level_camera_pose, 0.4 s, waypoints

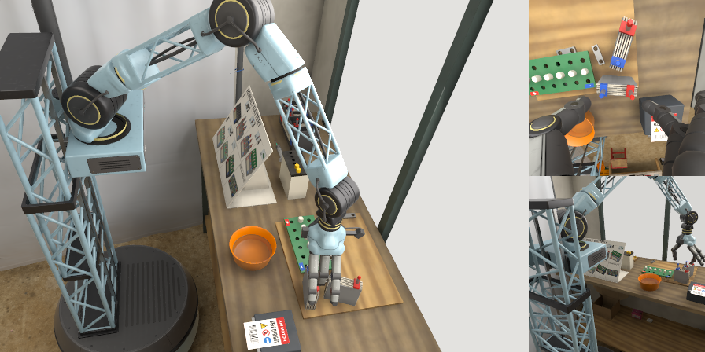R 230 989 707, -1 100 0, 1 0 -100, 89, tips 0 -57 176, 30 124 157, 0 55 178, -30 125 157. Base. Camera 1168, 5 68 73, 100 -8 0
R557747427499600500501500400089t500500500i500500500m500500500r500500500 B500500500

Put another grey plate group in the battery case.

R557752426499600501503501400076t500507500i500497502m500489500r500497503
